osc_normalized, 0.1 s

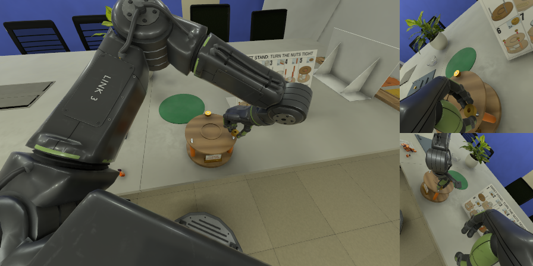R 423 -320 345, -2 -2 -100, 51 86 -2, 36, tips 15 21 125, 23 72 125, 6 73 125, -10 40 66, -22 39 60. L 424 12 150, -2 4 -100, -63 -78 -2, 20, tips 15 -27 124, 24 -62 125, 7 -62 125, -11 -43 56, -22 -42 51. Base. Head 20 50. Camera 94 24 511, 60 22 -77, 34 -94 0

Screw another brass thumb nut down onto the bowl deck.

[0.000, 0.000, 0.000, 0.000, 0.000, 0.000, 0.25, 0.000, 0.000, 0.000, 0.000, 0.000, 0.000, 0.000, 0.000, 0.000, 0.000, 0.000, 0.000, 0.000, 0.000, 0.000, 0.002, 0.000, -0.017, 0.000, 0.000, 0.000, 0.92, 0.010, 0.002, 0.000, 0.000, 0.000, 0.000, 0.000, 0.000, 0.000, 0.000, 0.000, 0.000, 0.000, 0.000, 0.000, 0.000, 0.000, 0.000, 0.000, 0.000]
